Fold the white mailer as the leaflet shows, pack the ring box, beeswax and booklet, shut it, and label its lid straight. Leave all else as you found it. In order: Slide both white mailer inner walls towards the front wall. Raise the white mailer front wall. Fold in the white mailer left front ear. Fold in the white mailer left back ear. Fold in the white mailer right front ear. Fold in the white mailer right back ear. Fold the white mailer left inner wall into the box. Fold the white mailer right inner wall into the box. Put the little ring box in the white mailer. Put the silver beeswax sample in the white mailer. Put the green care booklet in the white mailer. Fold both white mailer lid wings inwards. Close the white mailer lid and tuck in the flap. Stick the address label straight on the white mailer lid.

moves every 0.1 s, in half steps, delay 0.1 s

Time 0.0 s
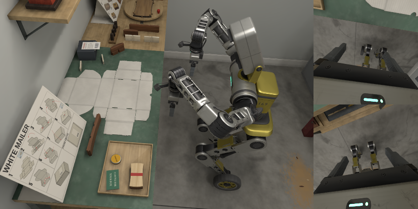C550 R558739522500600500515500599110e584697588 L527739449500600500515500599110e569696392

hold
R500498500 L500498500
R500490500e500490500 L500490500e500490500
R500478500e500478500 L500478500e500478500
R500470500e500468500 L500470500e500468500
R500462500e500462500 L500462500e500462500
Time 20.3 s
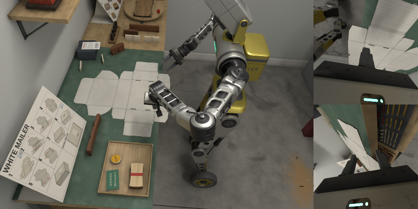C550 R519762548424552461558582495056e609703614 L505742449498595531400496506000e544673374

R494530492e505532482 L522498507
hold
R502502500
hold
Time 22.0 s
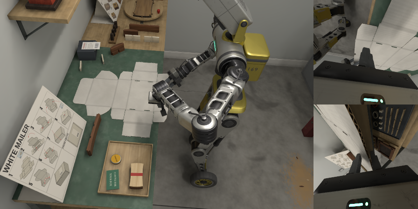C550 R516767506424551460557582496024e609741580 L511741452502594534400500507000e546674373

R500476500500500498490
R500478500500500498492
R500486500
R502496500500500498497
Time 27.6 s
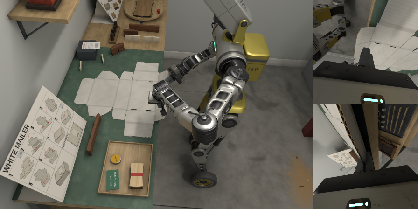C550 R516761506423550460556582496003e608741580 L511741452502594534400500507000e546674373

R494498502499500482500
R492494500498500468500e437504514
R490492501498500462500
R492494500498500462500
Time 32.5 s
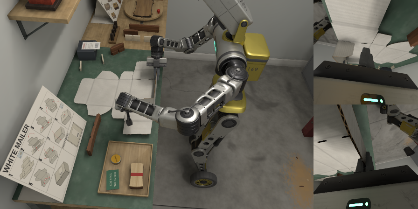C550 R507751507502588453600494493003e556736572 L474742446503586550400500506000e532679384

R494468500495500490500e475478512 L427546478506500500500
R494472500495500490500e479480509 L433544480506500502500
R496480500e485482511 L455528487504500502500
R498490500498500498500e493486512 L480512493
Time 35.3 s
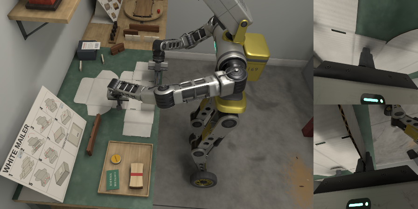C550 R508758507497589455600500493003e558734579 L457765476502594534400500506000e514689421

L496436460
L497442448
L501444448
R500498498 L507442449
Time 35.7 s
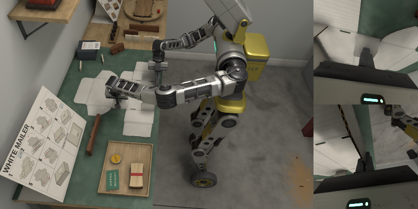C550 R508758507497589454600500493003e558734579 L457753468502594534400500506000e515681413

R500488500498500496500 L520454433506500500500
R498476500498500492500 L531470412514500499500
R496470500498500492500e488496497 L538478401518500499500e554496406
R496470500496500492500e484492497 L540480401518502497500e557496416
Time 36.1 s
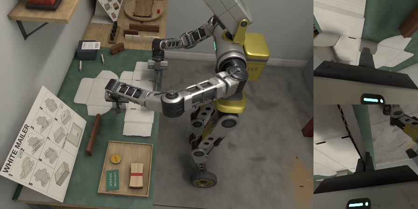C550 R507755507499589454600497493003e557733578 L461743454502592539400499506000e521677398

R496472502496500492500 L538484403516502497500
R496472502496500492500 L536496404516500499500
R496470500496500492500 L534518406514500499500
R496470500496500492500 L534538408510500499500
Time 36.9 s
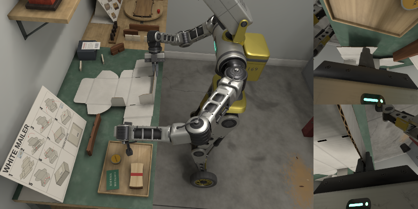C550 R505743508508586450599487493003e550729577 L476749413504582557400500506000e543683375

L515544541e494506504
R500502500 L511534543
R502506500500500502500 L502500536
R502512500 L490460531
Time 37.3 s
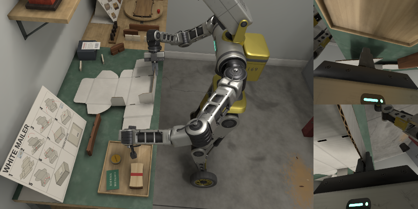C550 R505742508508586450599486493003e549729576 L480758418504582557400500507000e543685375

R504518500500500502500 L486440529
R504522496500500504500 L490442533498500500500
R506528496502500506500 L496448540492500500500
R508534498502500508500 L503454546488502501500
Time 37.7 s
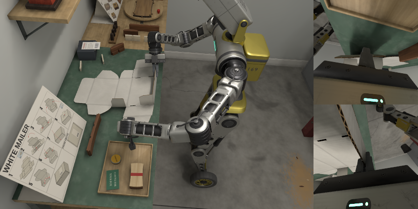C550 R506746508506587451599489493003e551730577 L478749425503583556400500506000e542682375

R506538500502500508500 L509460552486502501500
R504536498504498508500 L513468553486500501500
R504536498504498508500 L515472555488500501500e487476511
R506534498504500508500 L515476553490500501500e485474513
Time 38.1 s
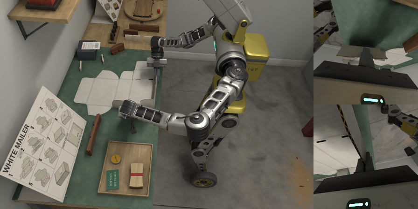C550 R507753507500588453600496493003e556733578 L479740435503588548400500507000e540677377

R504522500 L510486533
L504500506
L498522470504500500500
L494544440506500500500
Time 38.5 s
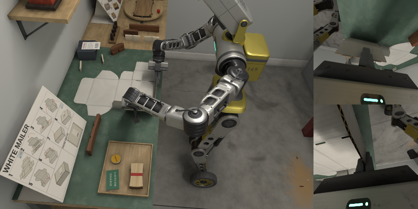C550 R508758507496589454600500493003e559734579 L482737443503590543400500507000e538673378

L493554424506500500500
L495548422
L496514428
L501478444500500500510
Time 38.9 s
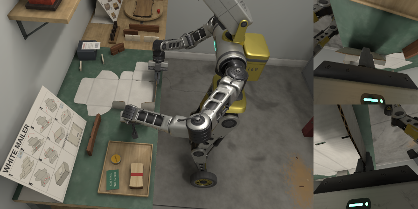C550 R508758507496589454600500493003e559734579 L481747428503588547400500507000e543678375

L520464495
L541472548498500500510
L551478575e511484491
L553478577498500500510
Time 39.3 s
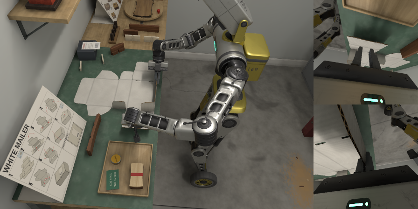C550 R508758507496589454600500493003e559734579 L485742426503589546400499507021e547677372

L553478577
L553482577
L545490583500500498500
L538502590e463492524
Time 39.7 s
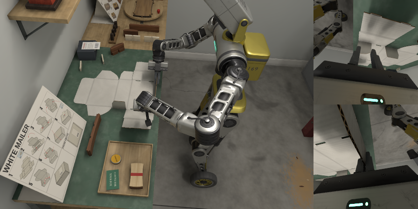C550 R508758507496589454600500493003e559733579 L496737443502589545400499507031e548675371

L534510592e454492533
L532514590
L525534577
L514558559500500500495
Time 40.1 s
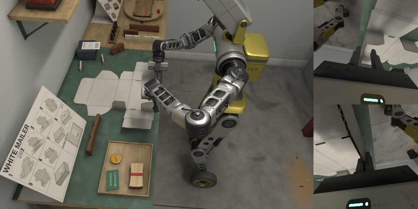C550 R508758507496589454600500493003e558734579 L503738460503589545400500507031e539673378

L507564542
L502556530500500500495
L501552524
L503548524
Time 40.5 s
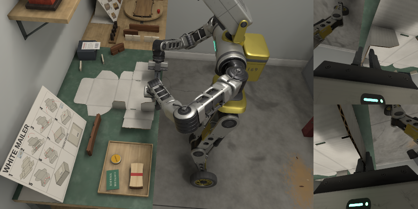C550 R508757507497589454600500493003e558734579 L505751472503589545400500507020e531678385

L501530516
hold
hold
L500500498502500500480
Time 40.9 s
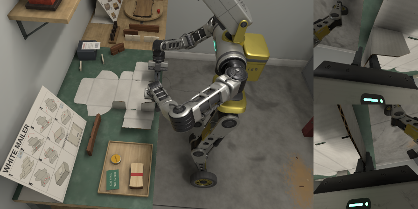C550 R508758507497589454600500493003e558734579 L506757476503589545400500507020e528682389

hold
hold
hold
hold
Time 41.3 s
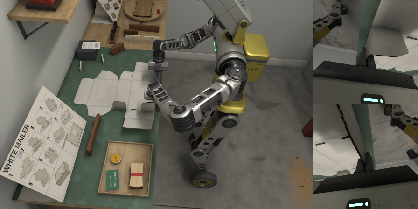C550 R508758507497589454600500493003e558734579 L506758476503589546400500507003e529682388

hold
R500500500500500500517
hold
hold
hold
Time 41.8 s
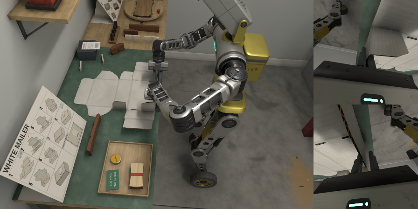C550 R508758507497589454600500493020e558734579 L506757476503589546400500506003e529682388

R500484508500500500504
R501454520
R504432528500500500488
R502428532
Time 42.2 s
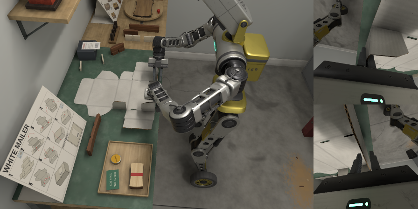C550 R508751510497589454600500493024e557733580 L506757476503589546400500507003e529682388

R515446545506500500491
R534476566514500499500
R545506573516500501495
R542526566514500501500
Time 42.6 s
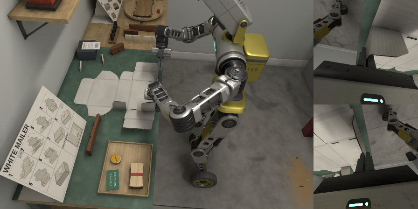C550 R513742521496592460600501493000e557728586 L506757476503589546400500507003e529682388

R527546546510500499500
R507572524
R485570511
R463536512502498500500
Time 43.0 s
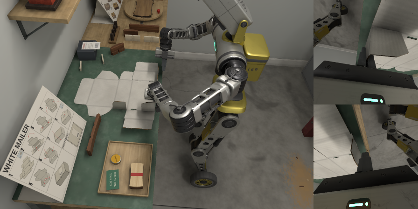C550 R517754530497594465600501493000e568728594 L506757476503589546400500507003e529682388

R446508509
R442498498500500500500
R443498483
R448498471
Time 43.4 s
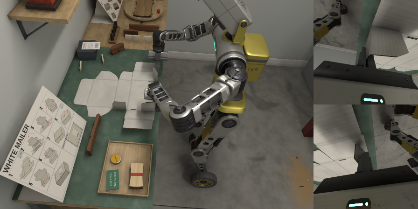C550 R506756530497594466600501494000e563728591 L506757476502589546400500506003e529682388

R459498458
R471500450
R486500443
R502500442e482504467
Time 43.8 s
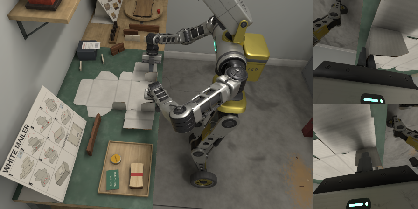C550 R498756521497594466600501494000e554729583 L506757475502589546400500506003e529682388

R519500445e492506474
R533500450e501510480
R532500464
R517500483
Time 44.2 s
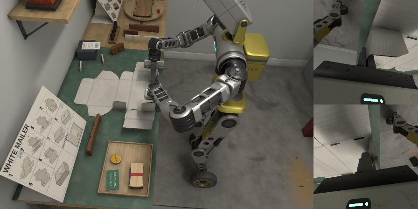C550 R503756510497594466600501494000e552731577 L506757475503589546400500507003e529682388

R495486510
R470462540498500500500
R464440564492500500500
R480428571486500501500
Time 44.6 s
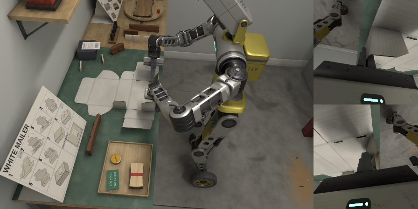C550 R500751514496594465600502493000e551729578 L506757476503589546400500507003e528682388

R480440569484500501500 L498494500
R458468565488500499500 L498484500500498496500
R438490564490500499500 L496478498502498494500
R432498564490500499500 L496478498502500494500
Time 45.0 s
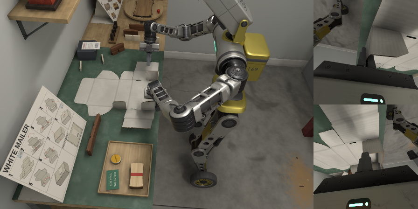C550 R495741527496590456600501493000e551724586 L506756476504589546400501507003e529681388

R432504560490500501500 L498476500502500492500
R431514552492500500500 L498472500504500492500
R430528542492500500500 L496470500504500492500e502484496
R430540534492500500500 L494468498504500492500
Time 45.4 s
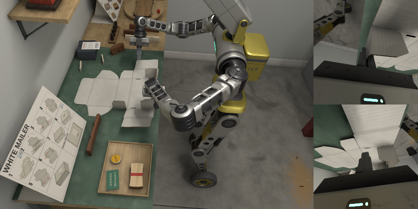C550 R480742540497586450600500493000e547719586 L505751475508588547400506506003e529680387

R430546532492500502500 L494468500503500490500
R430548530492500502500 L494468500503500490500
R445538521494500500500 L496474500504500492500
R473520510 L498486498
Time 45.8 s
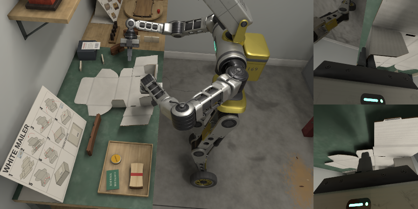C550 R463752548497582443600500494000e538714580 L504743475514586549401512507003e529677387

R490508505
hold
L500500502
hold
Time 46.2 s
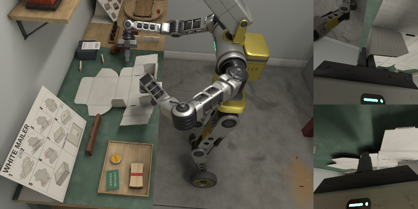C550 R461753549497582443600500494000e535711577 L503742475515586549401513507003e529677387

hold
hold
R501516490
R505530480
R504536474
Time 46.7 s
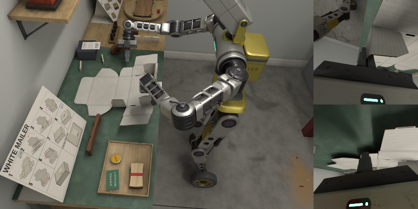C550 R461755548497582443600500494000e535712577 L503742475515586549401513507003e529677387

R505536476
R505538478
R503530476
R499496476 L500504500500500500500
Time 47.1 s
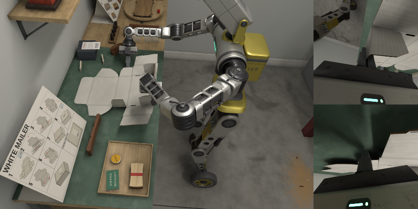C550 R462762543497582443600500494000e536716574 L503742475515586549401513507003e529677387

R492462474504502502500 L502508500
R490450467510500501500 L506522502498500504500
R493458454514500499500 L508534502498502508500
R497474444514500497500 L510544501499502510500
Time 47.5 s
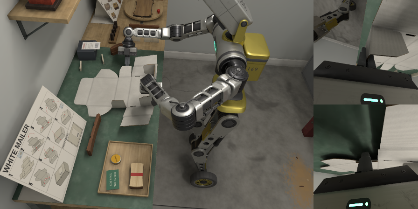C550 R461758538496584446600501493000e535715573 L504744475513587548401512506003e529677387

R498488442514500499500 L510546501497502510500
R498502440512500499500 L508542502497502510500
R498512440512500499500 L506534502498504508500
R499524444514500499500 L504524502498502504500
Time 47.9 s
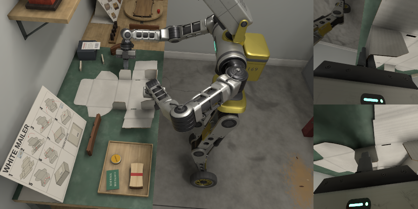C550 R461755525497589455600500493000e532714566 L505753475505589546400503505003e529680388

R497532448514500499500 L502516502500502502500
R497544458512500499500 L502510502
R498550468510500499500 L500498500500502500500
R499536484 L496462500e500474498
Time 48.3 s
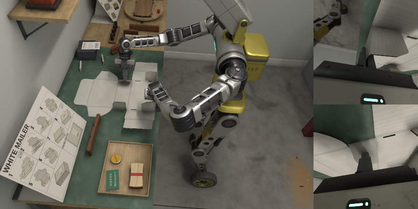C550 R460761514498593464600500493000e530714557 L506757476502589546400500506003e529682388

L488426501
L476410503
L466410504
L452414505
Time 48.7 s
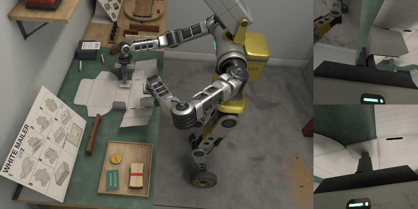C550 R460765512497594466600500493000e529714555 L504747475503589545400500506003e529675387

L446426507
L462454506
L488488505
L520532501
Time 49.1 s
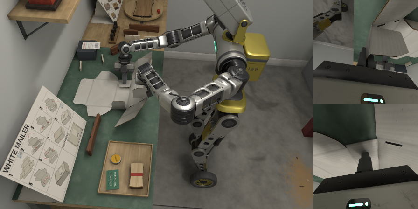C550 R460765512497594466600501494000e529714555 L495730476504590544400501507003e527670389

R502508502 L546572497e511522485
R502496504e499498510 L550596497
R503480510e499492518 L538600500
R502452530 L524592499
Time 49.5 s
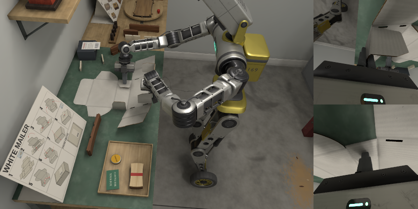C550 R460765512498594466600500494000e529714555 L502743476502589546400500506003e529674387

R505430548 L516578497
R508414558 L508546500
R511416555502500500529 L504520500
R508448536510500501500
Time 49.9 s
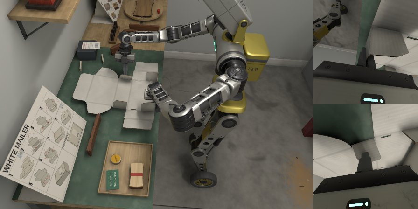C550 R461751521497594466600500493000e529712564 L505758476502589546400499507003e528681389

R503482510518500501540
R500500498522502501528
R500500496524502503540
R500500498524500503529
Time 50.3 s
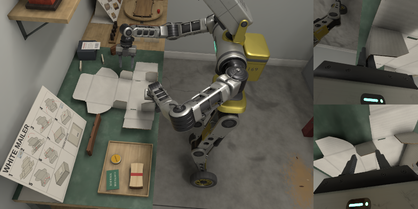C550 R462744525496597477600502493058e529709566 L506758476502589546400499507003e528681389

R500500498520500503500
R500502498512500501500
R498500498506500500500
R498500500
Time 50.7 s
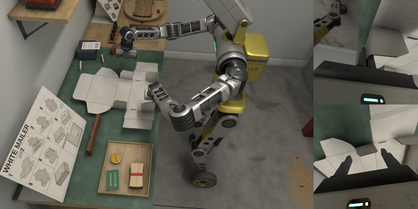C550 R463744525494599491600505493087e527707563 L506758476502589546400499507003e528681389

hold
hold
hold
R500526496
R500552492
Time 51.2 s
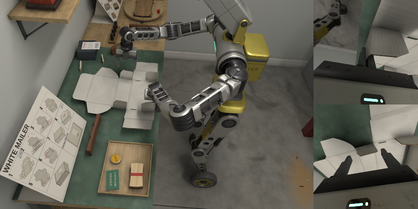C550 R463744525494600492600505493087e527707563 L506758476502589546400499507003e528681388

R498564492
R498556494
R512526495e511512509
R526494496
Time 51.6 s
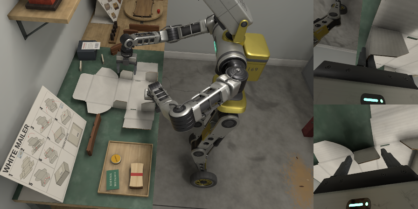C550 R462755523495600492600505493087e529711561 L506758476502589546400499507003e528681388

R530476498
R532474498500500496500
R534476498500500494500
R536480498500500494500
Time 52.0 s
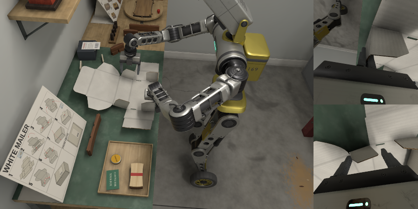C550 R468752523494599492600505493087e531713565 L506758476503589546400499508003e528681389

R540484498500500492500
R542488499
R546494497499500490500e509502519
R548500497499498488500e506494526
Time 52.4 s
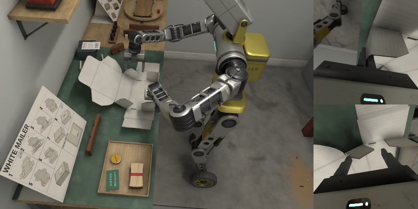C550 R475747522496600491600503493088e533714568 L506758476503589546400499508003e528681388

R546506497501498488500e506492526
R542512497499500488500e505494522
R530514498499500488500e503492516
R516514501e498494508
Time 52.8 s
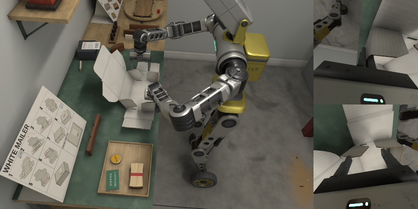C550 R484745522500600491600499493087e534712574 L506758476503589546400499508003e528681389

Re498498502
hold
hold
R510516499
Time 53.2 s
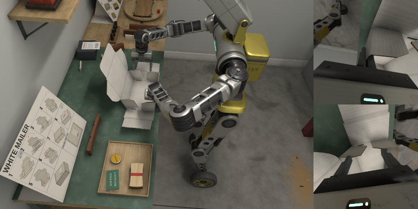C550 R486745522502600491600498494087e534711575 L506758476503589546400499508003e528681388

R520518499500502494500
R524520497500504496500
R522520497
R522518497502502496500
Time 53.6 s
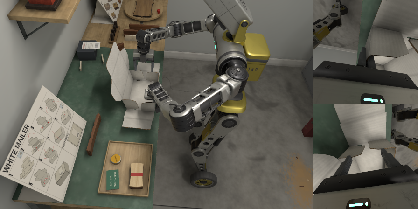C550 R489746521501600490600498492087e535713577 L506758476503589546400499508003e528681388

R520518499502502496500
R514516499500502500500
R508512500500502502494
R504510500
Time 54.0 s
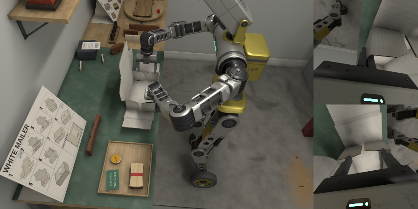C550 R493748520500600491600500491087e537715578 L506758476503589546400499508003e528681388

R502510500500500500493
R504510498
hold
R502510498
